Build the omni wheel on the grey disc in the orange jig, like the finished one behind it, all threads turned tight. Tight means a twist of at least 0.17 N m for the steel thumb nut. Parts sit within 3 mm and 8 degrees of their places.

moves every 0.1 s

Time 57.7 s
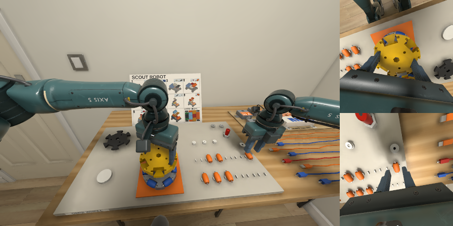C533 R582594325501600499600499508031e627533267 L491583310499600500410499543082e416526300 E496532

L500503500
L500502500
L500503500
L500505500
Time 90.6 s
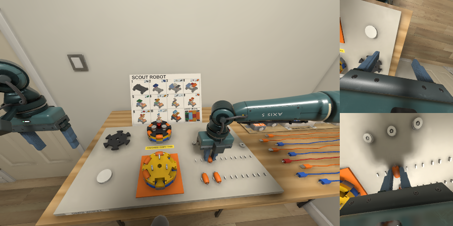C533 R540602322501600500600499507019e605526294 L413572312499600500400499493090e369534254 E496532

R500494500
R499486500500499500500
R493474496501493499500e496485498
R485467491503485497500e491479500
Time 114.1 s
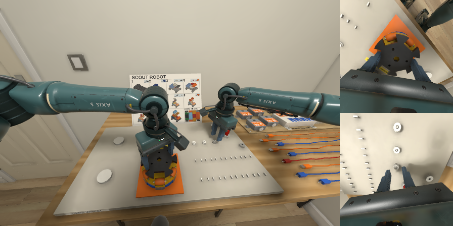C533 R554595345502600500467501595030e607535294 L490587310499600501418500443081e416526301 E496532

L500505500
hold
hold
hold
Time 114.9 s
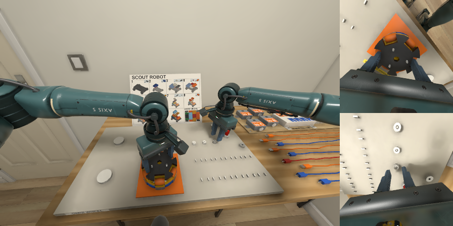C533 R554595345502600500467501595030e607535294 L490591310499600501418500443081e416528301 E496532

L500506500
L500504500
hold
hold
hold
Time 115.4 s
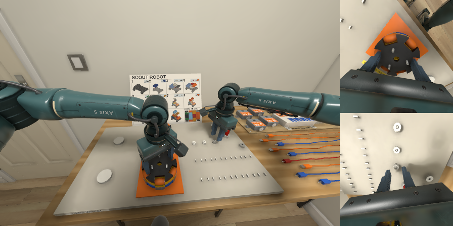C533 R554595345502600500467501595030e607535294 L490593310499600501418500443081e416529301 E496532

hold
R500505500 L500500500500500500510
R500509500 L500500500500500500509
R499513500
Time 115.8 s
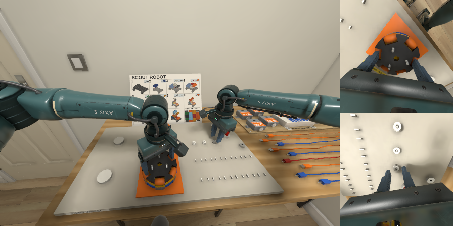C533 R554597345502600500467501595030e607535294 L490593310499600501418500443091e416529301 E496532

R499513500
R500510500
R500506500500500501500 L500499500
R500503500 L500494500
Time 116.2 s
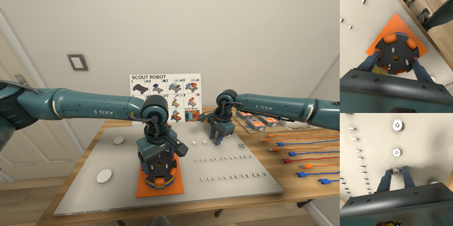C533 R554602345501600500467501595030e607537295 L490592310499600501418500443090e417529301 E496532

R500501500500500500478 L499486500
L494477500500501500500
L487473500500502500500
L471479501500506500500
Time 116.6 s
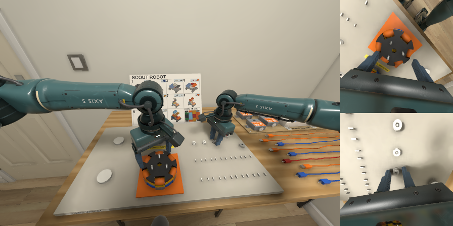C533 R554602345501600500467501594030e607537295 L486582310499600501416500445090e413525299 E496532

L455488501499509500500
L447493500499510500500e455503474
L447494500500510500500e456503470
L447494501500511501500e459505468
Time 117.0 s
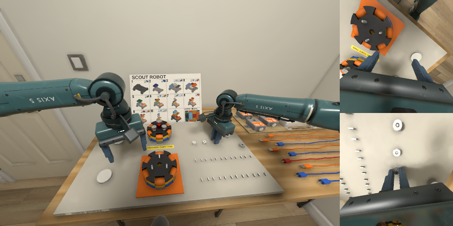C533 R554602345501600500467501594014e607537295 L464579311500600501409500459090e394526288 E496532

R500499500 L447493501500511501500e463508467
R500493500 L447493501499510501500e466507465
R497486499500499500500 L448493501499510500500
R485483493500498500500 L448493501500511500500
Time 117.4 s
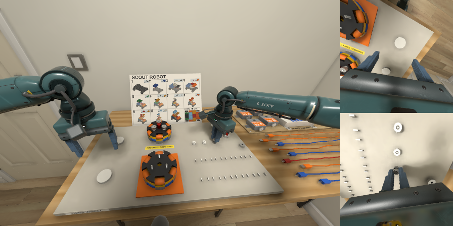C533 R553598345501600500466500594014e607536295 L440576311500600500404500474090e379529273 E496532

R470482486500496500500 L448494501500511501500
R456483479500494500500e482487512 L449494501500510501500
R447486475500494500500e473486517 L453494500500509500500
R443487474500493500500e468488519 L462495500500507500500
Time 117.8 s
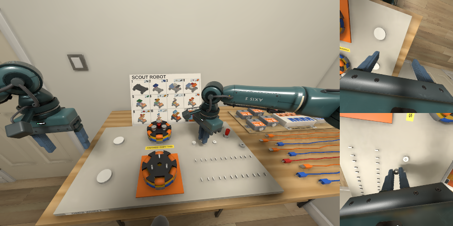C533 R533591336502600500459500591014e599531300 L419573311500600500401500488090e370534258 E496532

R442487474499493500500e464489519 L473496501500505501500
R443487474499493500500 L484498501500504501500
R444487474500493501500 L491499500
R447487475500493501500
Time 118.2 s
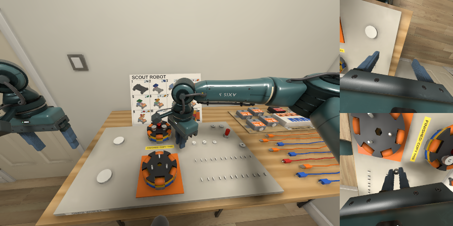C533 R511586326502600500450501587014e582527308 L413572312499600500400499492090e368535254 E496532

R452489477500494501500
R463493483500496500500 L500500501
R475497488500497500500
R487502494
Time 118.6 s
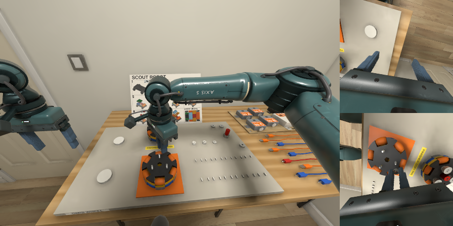C533 R493583318502600501444500583014e567524311 L413572312499600500400499492090e369535254 E496532

R495505498
R499505500
hold
hold
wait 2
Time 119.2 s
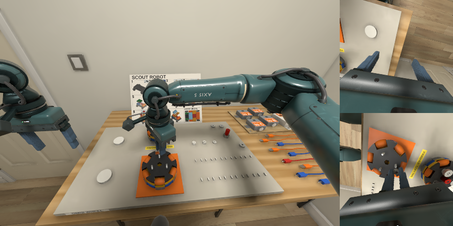C533 R493584318502600501444500583014e566525311 L413572312499600500400499492090e368535254 E496532

R498502499
R496503497
R496504497
R497504498
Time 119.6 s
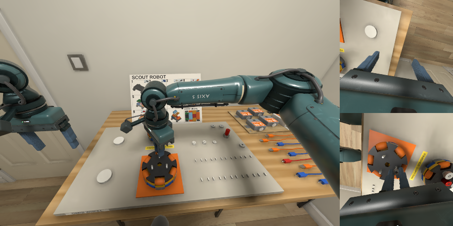C533 R491585317502600501444500583014e565526312 L413572312499600500400499492090e368535254 E496532

R499504499
R500505500
R500505500
R500504500
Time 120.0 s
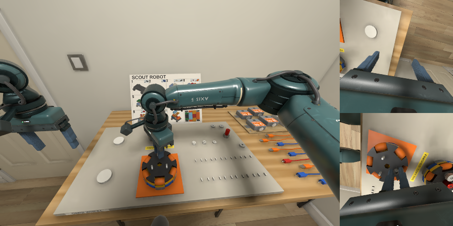C533 R491587317502600501444500583014e565527312 L413572312499600500400499492090e368535254 E496532

hold
R500501500
hold
hold
R500504500
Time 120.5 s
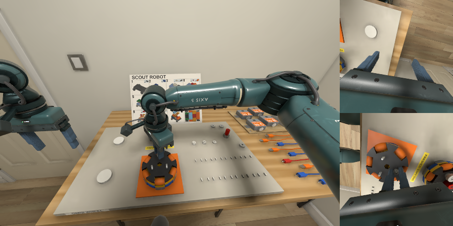C533 R491588317502600501444500583014e565527312 L413572312499600500400499492090e368535254 E496532

R500507500e500500500
R500507500
R500505500500500500510
hold
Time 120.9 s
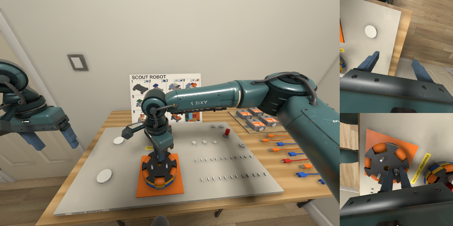C533 R491591317502600501444500583023e564527312 L413572312499600500400499492090e368535254 E496532

R500501500
hold
R500499500
R501494500
R504490502500500500506
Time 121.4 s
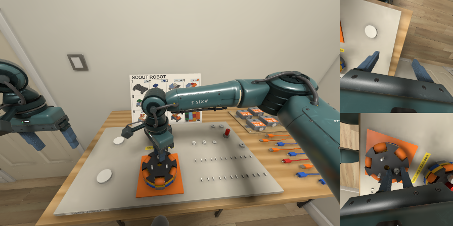C533 R492589317502600501444500583024e565527312 L413572312499600500400499492090e368535254 E496532

R515491509500502500500
R528496516500504500500
R538502521500506500500
R542506524500506500500
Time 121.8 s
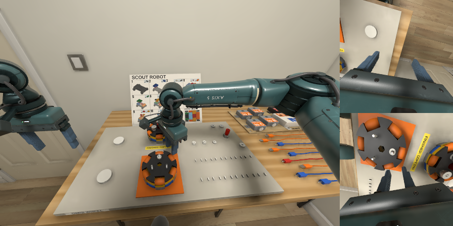C533 R504588324501600501450500586030e575527310 L413572312499600500400499492090e368535254 E496532

R544508525500506500500
R544509525500507500500
R544508525500507500500e530505488
R544508525500507500500e528504487
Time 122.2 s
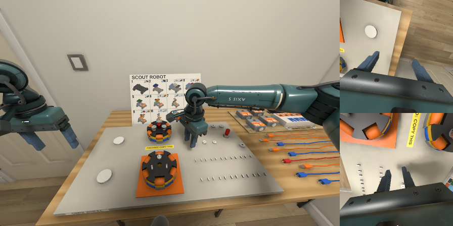C533 R524592335501600500459500591030e590530305 L413572312499600500400499492090e368535254 E496532

R542507524500506500500e524505488
R539507521500506499500
R530506516500504499500
R520504512500503500500
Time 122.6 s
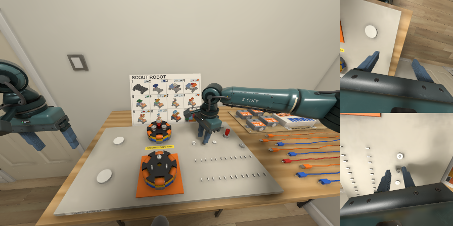C533 R538595342501600500465501594030e599533301 L413572312499600500400499492090e368535254 E496532

R512502508
R507501504
R503501502
R501500501500501499500
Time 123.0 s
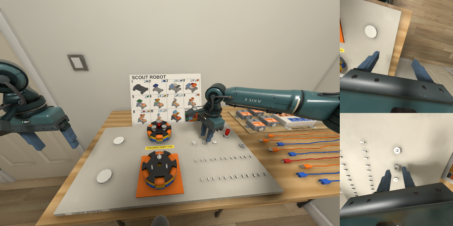C533 R542595345501600500467501594030e600534300 L413572312499600500400499492090e368535254 E496532

R500500500
hold
hold
hold
R500504500
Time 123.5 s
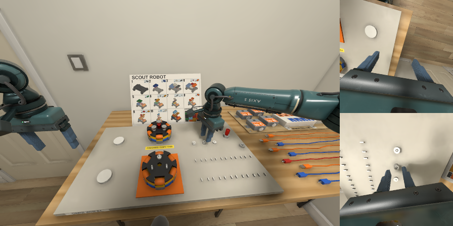C533 R542595345502600500467501594030e600534300 L413572312499600500400499492090e368535254 E496532

R500509500
R500513500
R499513500
R499510500
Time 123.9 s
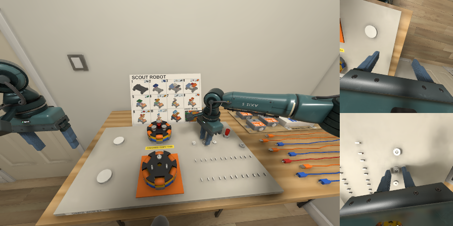C533 R541601345502600499467501594030e600536300 L413572312499600500400499492090e368535254 E496532

R500506500
R500503500
R500501500500500501478
hold
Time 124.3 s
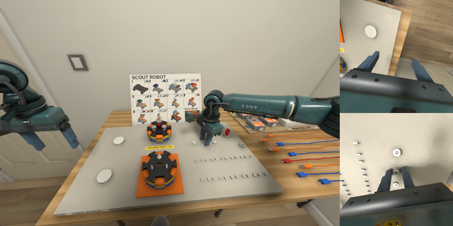C533 R542602345501600500467501594024e600536300 L413572312499600500400499492090e368535254 E496532

hold
hold
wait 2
R500499500
R500495500
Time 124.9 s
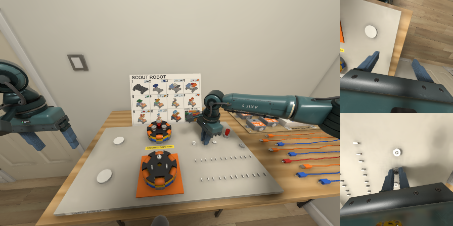C533 R541602345501600500467501594014e600536300 L413572312499600500400499492090e368535254 E496532

R499489499
R494481496500499500500
R487476491500498499500
R472479481500496499500
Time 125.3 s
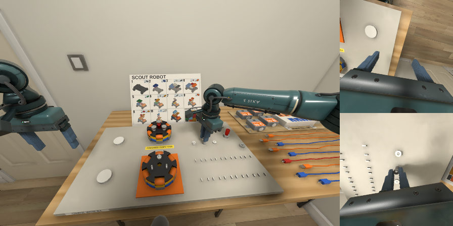C533 R539594343501600500466501594014e599533300 L413572312499600500400499492090e368535254 E496532

R460486472500494500500e481487509
R455490468500494500500
R454490467500494500500
R454490467500493501500
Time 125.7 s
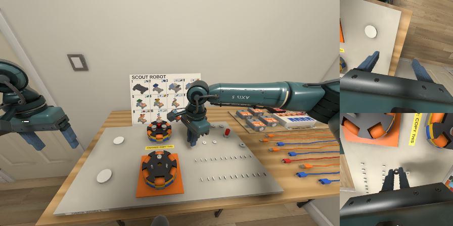C533 R520589330502600501458500591014e589528305 L413572312499600500400499492090e368535254 E496532

R454490467500493501500
R454490467499494500500
R455490468499494500500
R459491471500494501500e463488505
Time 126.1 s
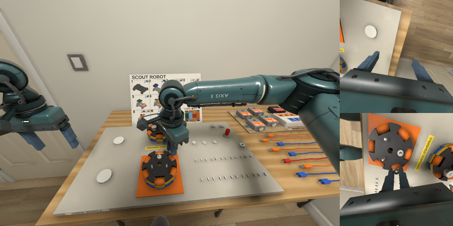C533 R500584316502600501449500586014e573525310 L413572312499600500400499492090e369535254 E496532

R465493475500495501500e467490503
R475497482500497500500
R484501489500498500500
R492504495
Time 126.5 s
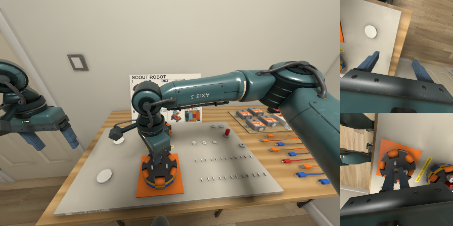C533 R489583308502600501445500583014e562522311 L413572312499600500400499492090e369535254 E496532

R497505498
R500503500
hold
hold
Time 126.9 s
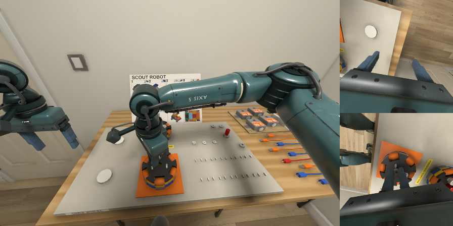C533 R488584308501600501444500583014e561522311 L413572312499600500400499492090e368535254 E496532

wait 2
R498502499
R497504498
R497504497
R497503498
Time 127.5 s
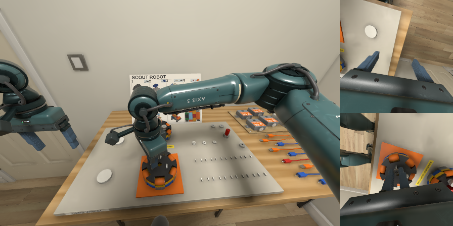C533 R487585307501600501444500583014e560523311 L413572312499600500400499492090e368535254 E496532

R498504499
R499505500
R500505500
R501504500
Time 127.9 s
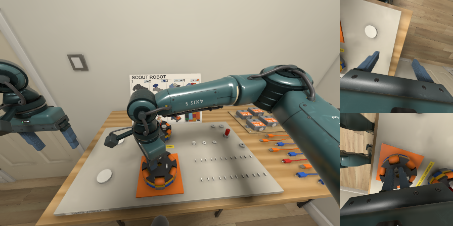C533 R486587307501600501444500583014e559524312 L413572312499600500400499492090e368535254 E496532

R501504500
hold
hold
hold
R500504501
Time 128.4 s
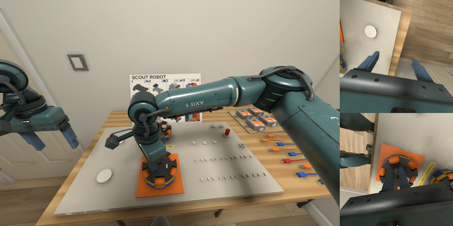C533 R486588306501600501444500583014e559524312 L413572312499600500400499492090e368535254 E496532

R500507501
R501507500
R501506500500500500510
hold
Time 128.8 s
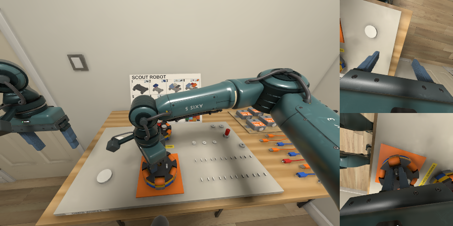C533 R486591306501600501444500583015e559526312 L413572312499600500400499492090e368535254 E496532

R500501501
hold
hold
R500495500
